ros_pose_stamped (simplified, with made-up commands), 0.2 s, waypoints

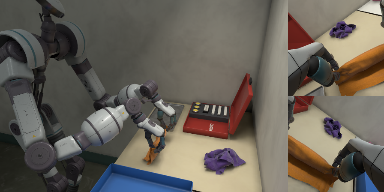R 675 -49 83, -1 -1 -100, 100 1 -1, 0, tips 22 52 152, 29 70 154, 6 68 153. L 678 171 83, -1 0 -100, -100 0 1, 0, tips 23 -52 151, 30 -70 154, 6 -69 153. Base. Camera 974 -1063 802, -30 87 -38, 94 33 0
right_pose: {position: {x: 0.6745, y: -0.0485, z: 0.0833}, orientation: {x: -0.704, y: -0.710, z: 0.006, w: 0.002}}
right_gripper: {position: 0.0000}
right_thumb: {thumb_x: 0.0219, thumb_y: 0.0520, thumb_z: 0.1515}
right_index: {index_x: 0.0295, index_y: 0.0700, index_z: 0.1536}
right_middle: {middle_x: 0.0057, middle_y: 0.0683, middle_z: 0.1527}
left_pose: {position: {x: 0.6776, y: 0.1713, z: 0.0829}, orientation: {x: 0.709, y: -0.705, z: -0.007, w: 0.003}}
left_gripper: {position: 0.0000}
left_thumb: {thumb_x: 0.0227, thumb_y: -0.0519, thumb_z: 0.1511}
left_index: {index_x: 0.0299, index_y: -0.0704, index_z: 0.1535}
left_middle: {middle_x: 0.0056, middle_y: -0.0686, middle_z: 0.1533}
base: {forward: 0.0000, left: 0.0000, turn_left: 0.000}

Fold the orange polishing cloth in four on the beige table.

right_pose: {position: {x: 0.7055, y: -0.0486, z: 0.0560}, orientation: {x: -0.704, y: -0.711, z: 0.007, w: 0.003}}
right_gripper: {position: 0.0010}
right_thumb: {thumb_x: 0.0230, thumb_y: 0.0629, thumb_z: 0.1472}
right_index: {index_x: 0.0297, index_y: 0.0614, index_z: 0.1503}
right_middle: {middle_x: 0.0059, middle_y: 0.0670, middle_z: 0.1522}
left_pose: {position: {x: 0.7087, y: 0.1710, z: 0.0555}, orientation: {x: 0.708, y: -0.706, z: 0.002, w: 0.003}}
left_thumb: {thumb_x: 0.0235, thumb_y: -0.0626, thumb_z: 0.1470}
left_index: {index_x: 0.0295, index_y: -0.0622, index_z: 0.1505}
left_middle: {middle_x: 0.0060, middle_y: -0.0668, middle_z: 0.1523}
base: {forward: 0.0009, left: 0.0000, turn_left: 0.000}
